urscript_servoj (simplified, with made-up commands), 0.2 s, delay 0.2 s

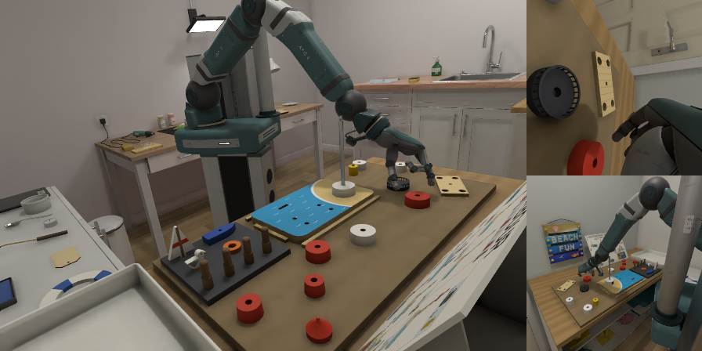R joints -76 44 99 -13 -49, 229 637 925, 52 23 -82, -40 92 0, 42, tips 15 8 124, 15 86 126, 6 43 74. Torso joints 670. Base. Camera 1003 603 1239, -86 -39 -34, -37 92 -12
servoj([-1.3346, 0.7765, 1.7302, -0.2191, -0.8603])
rq_move(142)
set_thumb([0.015, 0.008, 0.124])
set_index([0.015, 0.086, 0.126])
set_middle([0.006, 0.043, 0.074])
set_torso([0.670])
set_base([0.000, 0.000, 0.0000])

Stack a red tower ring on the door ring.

servoj([-1.3252, 0.8382, 1.6908, -0.2507, -0.8637])
set_thumb([0.015, 0.007, 0.124])
set_index([0.015, 0.087, 0.126])
set_middle([0.006, 0.044, 0.073])
set_base([0.000, 0.000, -0.0001])
